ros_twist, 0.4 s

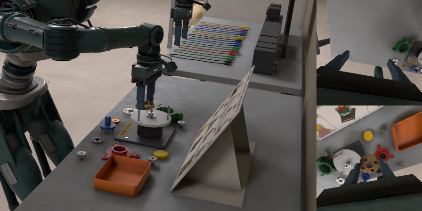R 455 -141 979, 0 1 -100, -16 -99 -1, 54. L 440 352 1062, 0 0 -100, 0 -100 0, 110. Base. Camera 841 -1533 1540, -22 90 -37, 96 27 8

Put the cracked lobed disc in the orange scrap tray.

right_twist: {linear: {x: 0.015, y: -0.242, z: 0.000}, angular: {x: 0.01, y: 0.00, z: 0.21}}
right_gripper: {position: 0.045}
left_twist: {linear: {x: 0.000, y: 0.000, z: 0.000}, angular: {x: 0.00, y: 0.00, z: 0.00}}
left_gripper: {position: 0.110}
cmd_vel: {linear: {x: 0.000, y: 0.000}, angular: {z: 0.000}}
